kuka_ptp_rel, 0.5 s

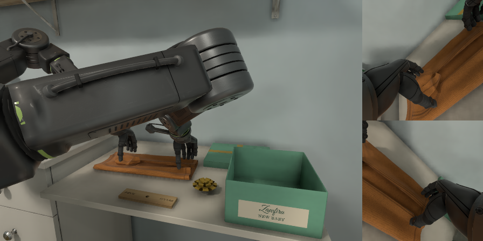R joints 108 34 -122 98 67 -40 59, 592 -100 35, 2 0 -100, 93 36 2, 61, tips 12 2 105, 18 76 105, 3 77 105, -11 76 102, -23 77 91. L joints 122 16 -131 114 70 -66 122, 505 69 49, 1 1 -100, -94 -35 -1, 70, tips 13 2 104, 18 -81 105, 3 -80 105, -11 -81 103, -23 -82 89. Torso joints 573. Base. Camera 58 -526 326, 76 61 -22, 62 -78 -2

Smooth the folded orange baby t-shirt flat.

R: PTP_REL {A1 -1.31, A2 0.46, A3 -0.18, A4 -0.02, A5 -2.67, A6 0.74, A7 1.26}
L: PTP_REL {A1 -2.33, A2 -1.39, A3 -0.88, A4 -1.89, A5 -2.57, A6 0.08, A7 1.35}
L: GRIP(69.9)
